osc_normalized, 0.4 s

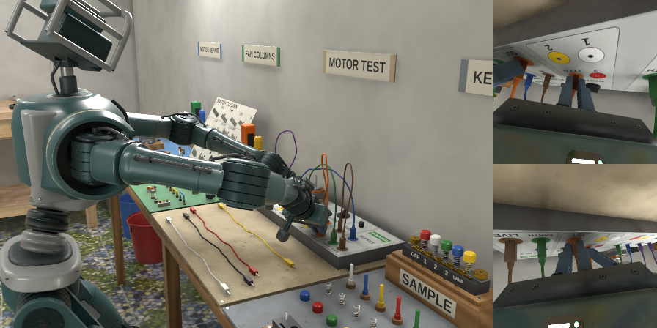R 599 -167 57, 63 37 -68, -51 86 -1, 11. L 658 -90 57, 63 -36 -68, 50 87 1, 11. Base. Camera -62 -1224 572, 38 89 -26, 92 -40 -1

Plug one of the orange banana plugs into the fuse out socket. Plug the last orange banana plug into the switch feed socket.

[-0.006, 0.005, 0.096, 0.000, 0.000, 0.000, 1.00, -0.001, 0.006, 0.100, 0.000, 0.000, 0.000, 1.00, 0.000, 0.000, 0.000]
